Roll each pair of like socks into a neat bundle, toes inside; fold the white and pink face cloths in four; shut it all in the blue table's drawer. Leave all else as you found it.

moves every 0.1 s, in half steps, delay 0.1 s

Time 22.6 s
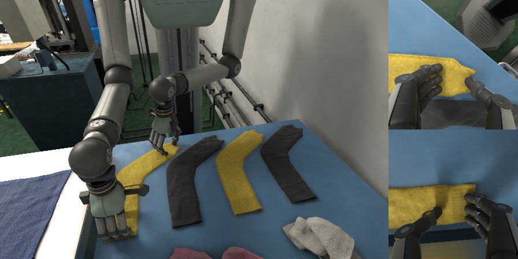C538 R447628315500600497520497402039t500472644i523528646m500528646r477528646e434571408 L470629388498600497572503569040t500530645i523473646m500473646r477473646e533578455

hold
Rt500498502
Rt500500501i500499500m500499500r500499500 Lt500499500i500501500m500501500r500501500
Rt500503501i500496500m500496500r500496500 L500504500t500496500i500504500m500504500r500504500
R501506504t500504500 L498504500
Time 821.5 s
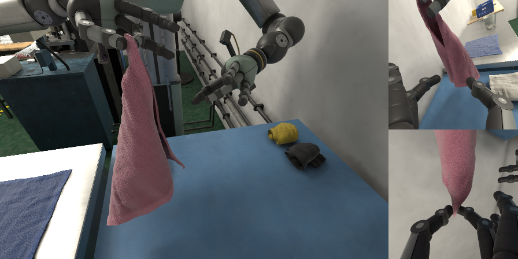C538 R473518326559521422576517562000t500492645i523578645m500510647r477578645e350523384 L505554346425525439454547576046t500532645i523402633m500469647r477398629e576543464

L514536516513496514500
L515536514513496514500
L514536516513496512500
L514538518511496511500
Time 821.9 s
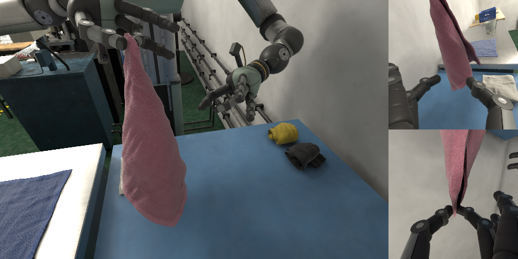C538 R473518326559521422576517562000t500492645i523578645m500510647r477578645e350523384 L508562349424524439448534578045t500532645i523402633m500469647r477398629e575544468

L512538518513496514500
L507536514512494516500
L497538510514494516500
L486540507516494519500
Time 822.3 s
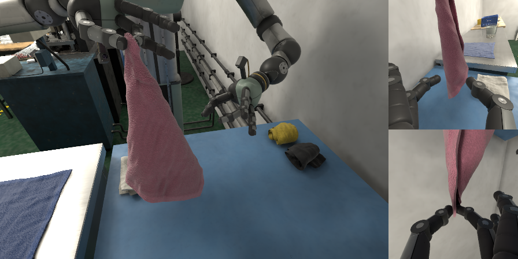C538 R473518326559521422576517562000t500492645i523578645m500510647r477578645e350523384 L510571352424521438441520579045t500532645i523402633m500469647r477398629e572547472

L482540504517496521500
L482538504515496521500
L489522503509496513500
hold
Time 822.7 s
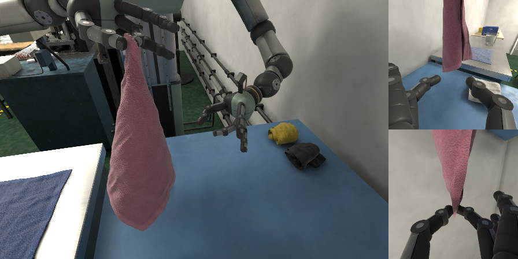C538 R473519326559521422576517562000t500492645i523578645m500510647r477578645e350523384 L507579352424517438437503578045t500532645i523402633m500469647r477398629e567551472

L499498502
hold
hold
hold
